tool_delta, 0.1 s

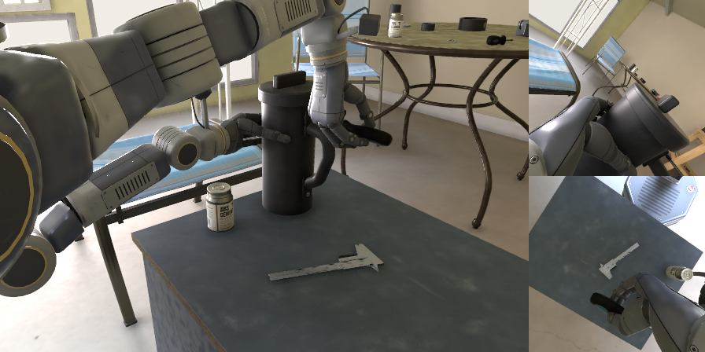R 171 242 699, 69 65 31, -52 75 -41, 16, tips 16 31 124, 24 62 126, 7 61 125, -10 43 56, -22 42 51. L 31 287 853, 98 13 14, 14 0 -99, 96, tips 14 15 122, 21 -109 123, 4 -107 125, -12 -106 122, -27 -98 106. Camera 467, 0 42 91, 100 0 0

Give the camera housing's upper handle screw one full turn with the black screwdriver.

R503502500512500503485t503538482i497478490m498481490r500499500l501500500 L500501501499500500497t500492503i500506502m500505501r500502500l500499500
